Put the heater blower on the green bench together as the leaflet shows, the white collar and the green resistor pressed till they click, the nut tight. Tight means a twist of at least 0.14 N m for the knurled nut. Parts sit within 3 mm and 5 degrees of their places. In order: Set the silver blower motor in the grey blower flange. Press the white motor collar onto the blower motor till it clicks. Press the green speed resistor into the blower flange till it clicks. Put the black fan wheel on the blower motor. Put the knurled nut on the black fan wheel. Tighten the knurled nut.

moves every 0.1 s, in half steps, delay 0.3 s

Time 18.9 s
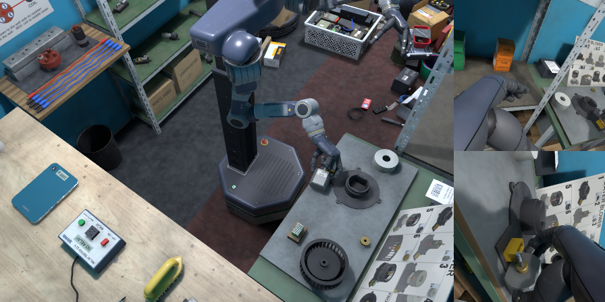C555 R561778414472574438587492452054t514513624i524583625m506581625r490540564l479539558e488774485 L628727514450557435421500561096t515512623i521394624m504394625r487393622l472396602e589739614

R496468498500500500500r500500497l500500498
R498458500502500498500
R500450498508500494500r500501498l500500498
R504452498518500489500i497469493m501478492r500501498l500501498
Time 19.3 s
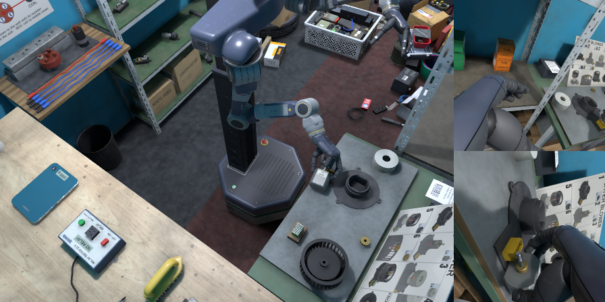C555 R560777413472574439587493451053t515513625i524583625m506581625r490540561l479539555e488775483 L628727513450557435421500561096t515512623i521394624m504394625r487393622l472396602e589739614

R508458496527500485500t507541482i497465491m500483495
R506460488531502483500t497469512i502511504m501515508r500500508l500499507e530484391
R509460486535502481500m501516507
R506466490529502485500i502512503m501515506
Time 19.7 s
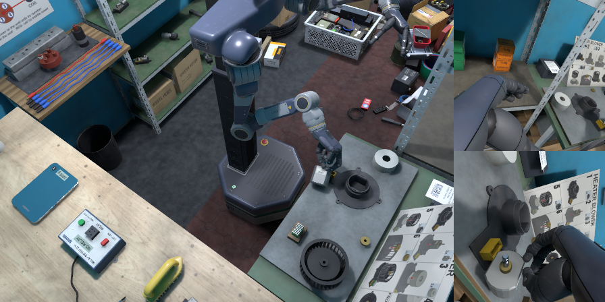C555 R561767413476579444587492451000t518553612i522560621m505556617r490540558l479540552e492776468 L628727514450557435421500561096t515512623i521394624m504394625r487393622l472396602e589739614

R502482496514500493500
hold
hold
hold
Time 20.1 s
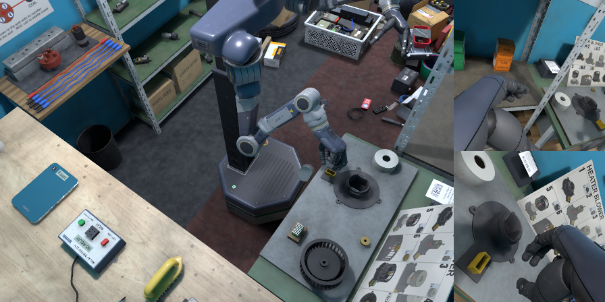C555 R564759411486592463585493448029t515526624i523570625m506570625r490540565l479539559e498772447 L628727513450557435421500561096t515512623i521394624m504394625r487393622l472396602e589739614

R498500500
hold
hold
hold
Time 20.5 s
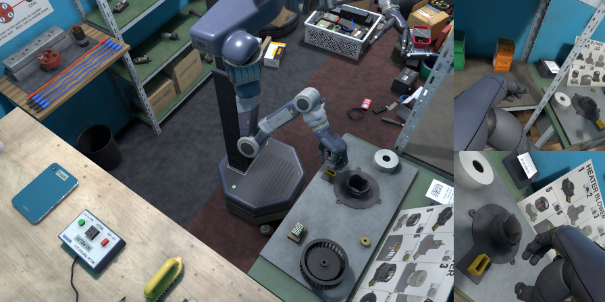C555 R564759411486593465585493448034t515522624i524571625m506571626r490540566l479539559e499771447 L628727514450557435421500561096t515512623i521394624m504394625r487393622l472396602e589739614

hold
hold
hold
hold
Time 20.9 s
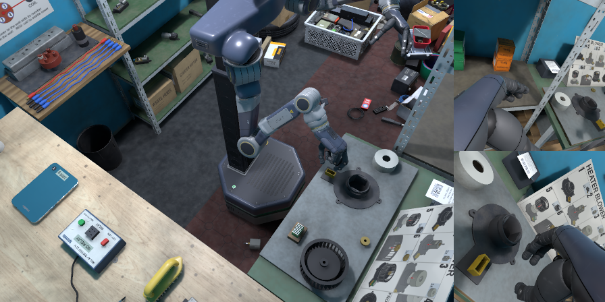C555 R564759411486593465585493448034t515522624i524571625m506571626r490540566l479539559e499771447 L628727513450557435421500561096t515512623i521394624m504394625r487393622l472396602e589739614

Lr500502500
Li501500500m501500500r500520501l501508504
Li502500500r501551487l503537506
Li502500500m502500500r502562457l507561486
Lr502541448l506552460
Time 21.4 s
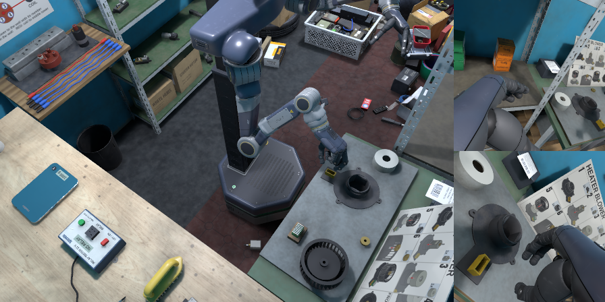C555 R564759411486593465585493448034t515522624i524571625m506571626r490540566l479539559e499771447 L628727513450557435421500561096t515512623i521394624m504394625r487395622l472396602e589739614

Lr502514463l504526456
Lr501501487l500503475
Ll501500492
Lr500499496l501500495
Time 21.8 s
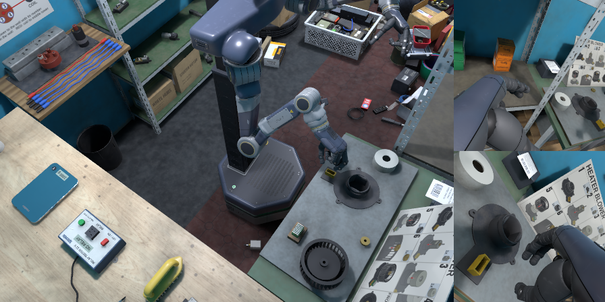C555 R564759411486593465585493448034t515522624i524571625m506571626r490540566l479539559e499771447 L628727513450557435421500561096t515512623i523394624m506394625r490460575l479461578e589739614

Ll500500496 B499499496
Lr500500498 B497498489
B494496481
B491494473
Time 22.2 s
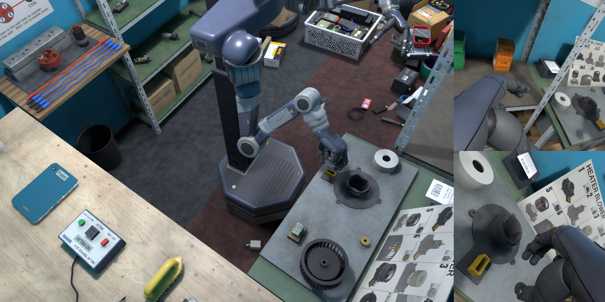C555 R564759411486593465585493448034t515522624i524571625m506571626r490540566l479539559e499771447 L628727513450557435421500561096t515512623i523394624m506394625r490460567l479461561e589739614

B489493466
B487492459
B484490452
B482489446
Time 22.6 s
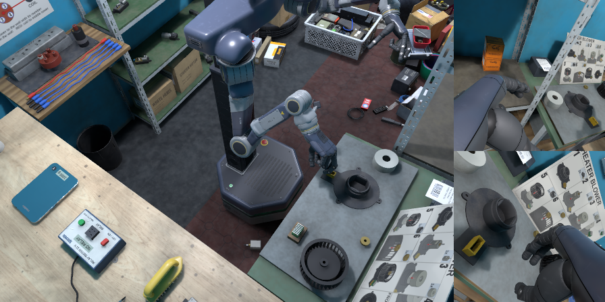C555 R552759408484593466582493443034t515522624i524571625m506571626r490540566l479539559e492771447 L623727505445557439425500566096t515512623i523394624m506394625r490460567l478461560e590739609

B480488440
B479487435
B477487431
B476486427
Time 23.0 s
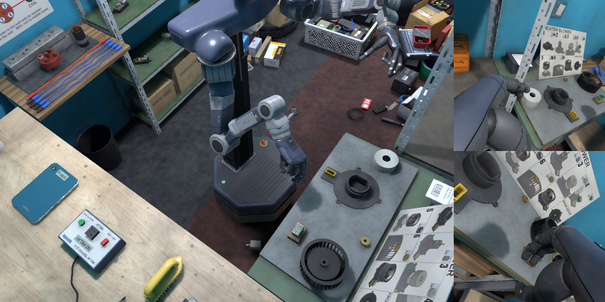C555 R525759403479593469572493431034t515522624i524571625m506571626r490540566l479539559e472771451 L610727488437557448436500577096t515512623i523394624m506394625r490460567l478461560e593739597

B475485423
B474485420
B473485419
B473485418
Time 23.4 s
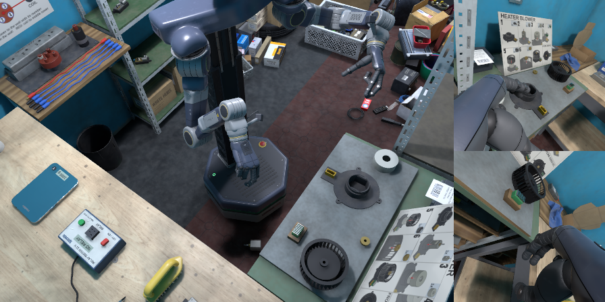C555 R486759403473593474555493417034t515522624i524571625m506571626r490540566l479539559e446771460 L587727468427557463454500589096t515512623i523394624m506394625r490460567l478461560e595739578

B473484418
B473484418
B474485420
B474485422
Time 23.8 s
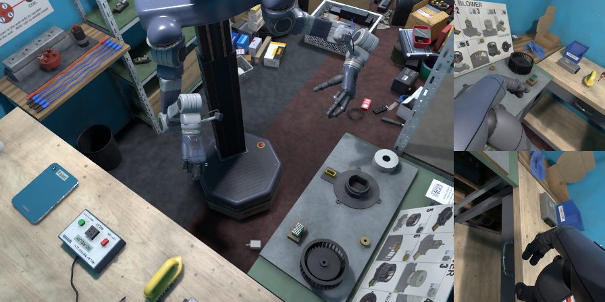C555 R442759413467593481533493406034t515522624i524571625m506571626r490540566l479539559e418771479 L556727451420557482478500598096t515512623i523394624m506394625r490460567l478461560e591739556

B475486424
B477486428
B478487432
B479488437
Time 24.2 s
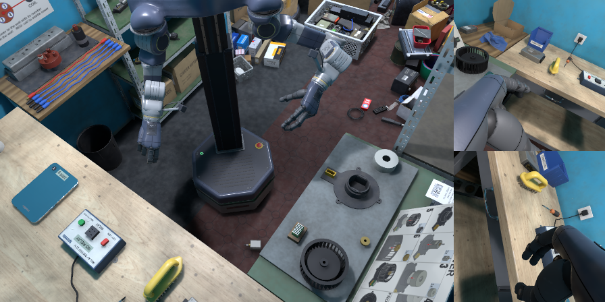C555 R403759433464593490509493401034t515522624i524571625m506571626r490540566l479539559e395771503 L523727442418557502502500600096t515512623i523394624m506394625r490460567l478461560e582739536

B481489443
B484490449
B486491455
B488492461
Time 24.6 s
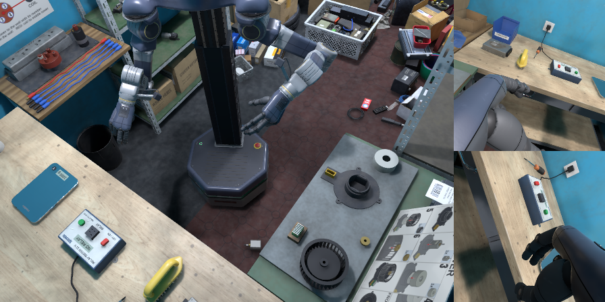C555 R375759457462593497489493401034t515522624i524571625m506571626r490540566l479539559e381771528 L495727442420557518523500597096t515512623i523394624m506394625r490460567l478461560e571739521

B490493469
B492495477
B495497484
B498498492
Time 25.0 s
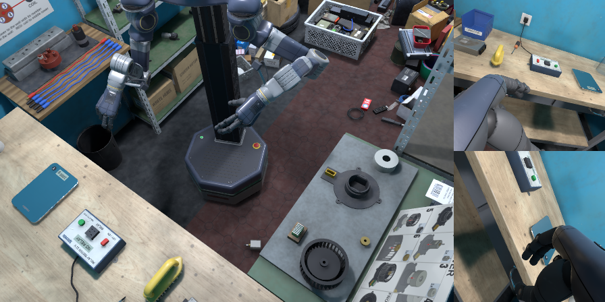C555 R360759475462593502476493403034t515522624i524571625m506571626r490540566l479539559e375771546 L476727444423557529535500594096t515512623i523394624m506394625r490460567l478461560e562739512

hold
hold
hold
hold
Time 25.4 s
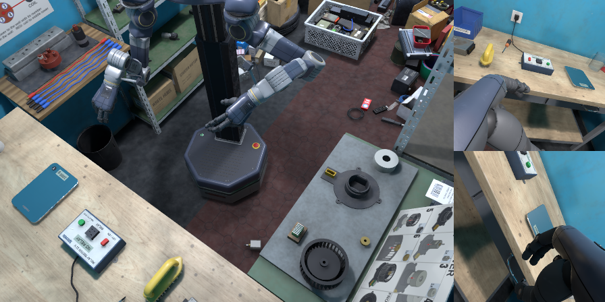C555 R356759481462593504472493404034t515522624i524571625m506571626r490540566l479539559e373771553 L471727446424557532539500592096t515512623i523394624m506394625r490460567l478461560e558739509

hold
hold
hold
hold
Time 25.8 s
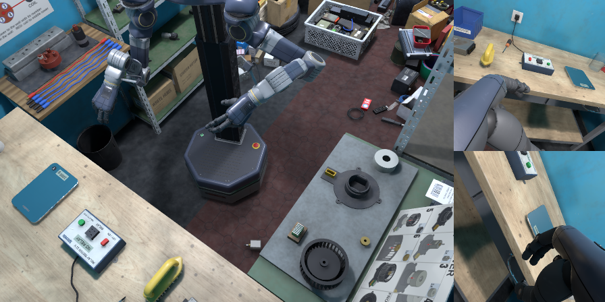C555 R356759481462593504472493404034t515522624i524571625m506571626r490540566l479539559e373771553 L471727446424557532539500592096t515512623i523394624m506394625r490460567l478461560e558739509

R500500502 L500500502
R500506502e500506500 L500504504e500506498
R500512504e500514500 L500512504e500514498
R500520504e498520498 L500518502e500520498
R500524502e498526498 L500524502e500526498
R498532502e498532498 L498530502e500532498
R498538502e498538498 L498538502e500538498
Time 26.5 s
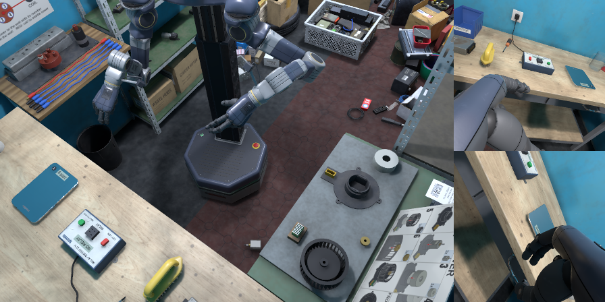C555 R356760481462593504472493404034t515522624i524571625m506571626r490540566l479539559e373773553 L471728446424557532539500592096t515512623i523394624m506394625r490460567l478461560e558741509

R500542502e500542500 L500542504e500542500
R500546502e506544504 L500546504e498546502
R500550502e510546508 L500550502e496548502
R500548502e506544506 L500546502e498544500
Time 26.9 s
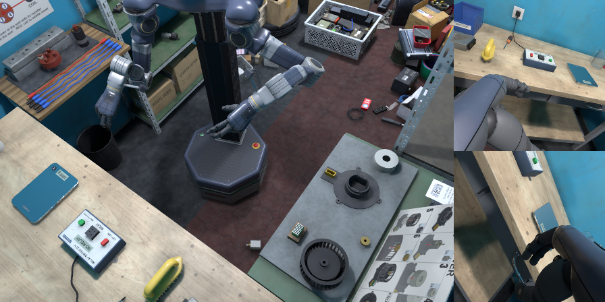C555 R356768481462593504472493404034t515522624i524571625m506571626r490540566l479539559e373780553 L471735446424557532539500592096t515512623i523394624m506394625r490460567l478461560e558748509

R500540502e500540500 L500540502e500540498
R498538502e498540498 L498538502e500538498
R498538502e498540498 L498538502e500540498
R500540504e500540500 L500538504e500540498
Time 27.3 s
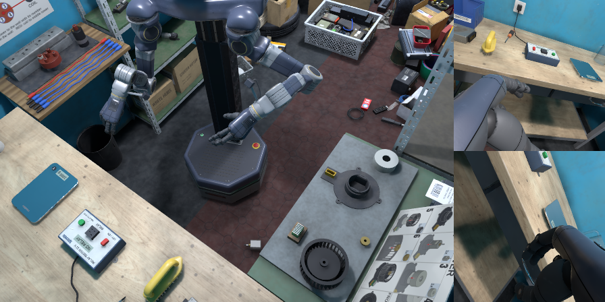C555 R356778481462593504472493404034t515522624i524571625m506571626r490540566l479539559e375790554 L471746446424557532539500592096t515512623i523394624m506394625r490460567l478461560e557758510

R500540504e500540500 L500540504e500542500
R500538502e498540498 L500538502e500540498
R500540502e500540500 L500540502e500540498
R500540502e498540500 L500538502e500540498
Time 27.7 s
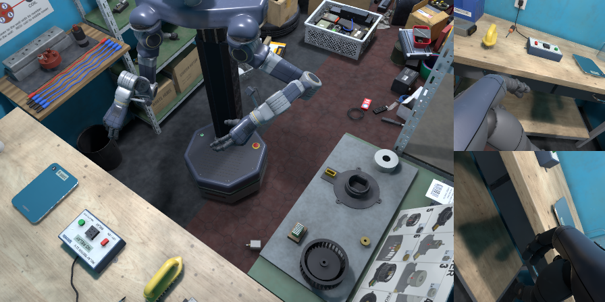C555 R356787481462593504472493404034t515522624i524571625m506571626r490540566l479539559e375799554 L471755446424557532539500592096t515512623i523394624m506394625r490460567l478461560e557767510

R500542502e500542500 L500540502e500542500
R498540502e498542498 L498540502e500540498
R498542502e500542500 L498542502e500542500
R500540502e500540500 L500540504e500542500
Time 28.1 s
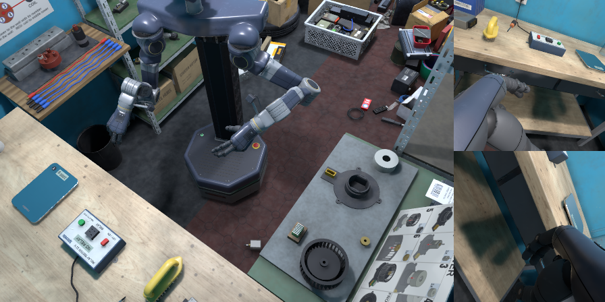C555 R356796481462593504472493404034t515522624i524571625m506571626r490540566l479539559e375808554 L471764446424557532539500592096t515512623i523394624m506394625r490460567l478461560e557776510

R500540502e500540500 L500538504e500540500
R500538502e498540498 L500538502e500538498
R500538502e496540498 L500538502e500540496
R500540502e500542500 L500540502e500542498
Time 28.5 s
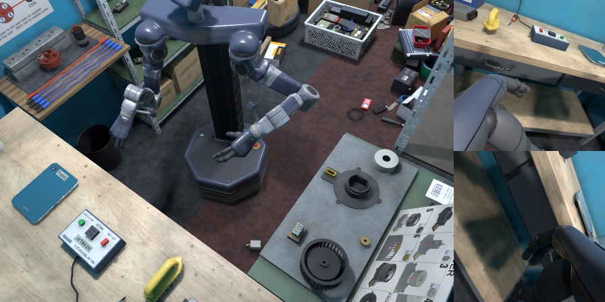C555 R356805481462593504472493404034t515522624i524571625m506571626r490540566l479539559e375817554 L471773446424557532539500592096t515512623i523394624m506394625r490460567l478461560e557785510

R500542502e500542500 L498540502e500542498
R500542502e500542500 L500542502e500542500
R498540502e498540500 L500540502e500540498
R498538502e498540498 L500538502e500540498
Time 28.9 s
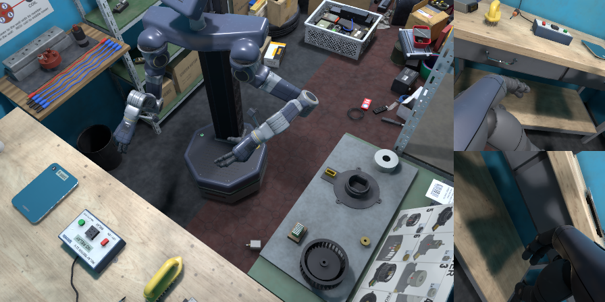C555 R356813481462593504472493404034t515522624i524571625m506571626r490540566l479539559e375826554 L471781446424557532539500592096t515512623i523394624m506394625r490460567l478461560e557794510

R500540502e500540500 L500538502e500540498
R500538502e498540500 L500538502e500540498
R500540502e500540500 L500538502e500540498
R500540502e500540500 L498540502e500540498
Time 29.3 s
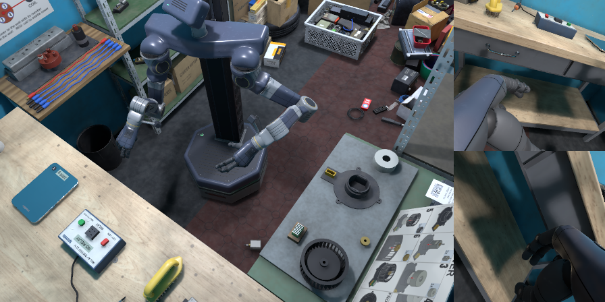C555 R356823481462593504472493404034t515522624i524571625m506571626r490540566l479539559e375835554 L471791446424557532539500592096t515512623i523394624m506394625r490460567l478461560e557803510

R500540502e500540500 L498540502e500540500
R500540502e500540500 L500538502e500540500
R500538502e498540498 L500538502e500540498
R500538502e498540498 L500538502e500540498
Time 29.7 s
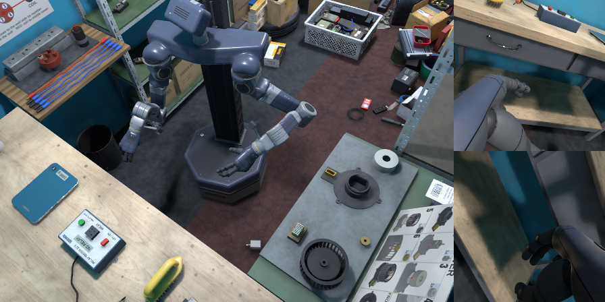C555 R356832481462593504472493404034t515522624i524571625m506571626r490540566l479539559e375844554 L471800446424557532539500592096t515512623i523394624m506394625r490460567l478461560e557812510

R500540502e498540498 L500540502e500540500
R500542502e500542500 L500540502e500542500
R498540502e498542498 L500540502e500540498
R498540500e498542498 L500540502e500542498
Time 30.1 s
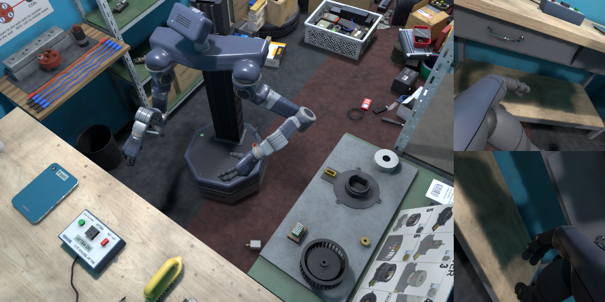C555 R356841481462593504472493404034t515522624i524571625m506571626r490540566l479539559e375853554 L471809446424557532539500592096t515512623i523394624m506394625r490460567l478461560e557821510

R500540500e498540498 L500540502e500542498
R500536502e496538496 L498536502e500538498
R500530502e490536492 L498530502e502532494
R500524502e490530492 L500522502e502526494
